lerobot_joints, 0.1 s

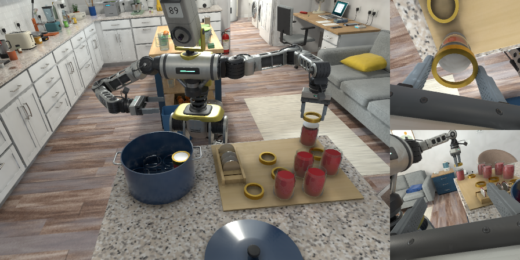R joints 25 67 -36 125 -26 53 -85, 298 -91 1129, -16 99 0, 99 16 1, 104. L joints 82 119 -77 105 -85 95 156, 202 576 1063, 0 0 -100, -19 -98 0, 72. Torso joints 468. Base. Camera 1315 364 1664, -82 -24 -53, -24 97 -7
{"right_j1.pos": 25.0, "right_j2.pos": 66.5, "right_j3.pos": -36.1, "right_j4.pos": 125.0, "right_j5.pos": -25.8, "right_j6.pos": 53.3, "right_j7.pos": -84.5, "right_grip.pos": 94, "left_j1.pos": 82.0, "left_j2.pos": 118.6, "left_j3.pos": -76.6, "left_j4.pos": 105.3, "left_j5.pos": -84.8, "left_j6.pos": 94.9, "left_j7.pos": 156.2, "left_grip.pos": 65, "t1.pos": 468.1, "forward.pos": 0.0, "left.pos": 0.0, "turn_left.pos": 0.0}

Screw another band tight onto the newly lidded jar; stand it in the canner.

{"right_j1.pos": 25.0, "right_j2.pos": 66.6, "right_j3.pos": -36.0, "right_j4.pos": 125.1, "right_j5.pos": -25.8, "right_j6.pos": 53.3, "right_j7.pos": -84.5, "right_grip.pos": 94, "left_j1.pos": 82.0, "left_j2.pos": 118.6, "left_j3.pos": -80.3, "left_j4.pos": 105.8, "left_j5.pos": -85.8, "left_j6.pos": 91.2, "left_j7.pos": 156.3, "left_grip.pos": 56, "t1.pos": 467.3, "forward.pos": 0.0, "left.pos": 0.0, "turn_left.pos": 0.0}
